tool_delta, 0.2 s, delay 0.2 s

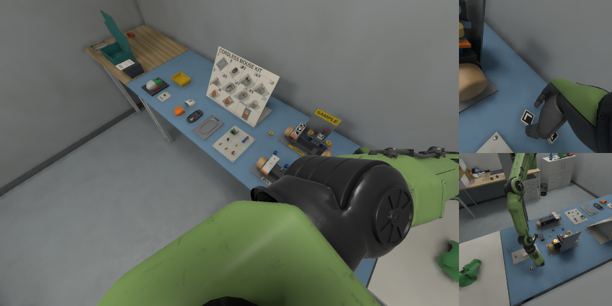R 629 709 335, -4 100 -4, 44 5 90, 26, tips 15 18 124, 15 75 125, 6 44 74, -10 40 66. Base. Camera 750, 0 88 48, 100 0 0

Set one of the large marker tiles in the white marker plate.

R502502524493498505499t500500500i500499500m500500500r500500500 B500500500
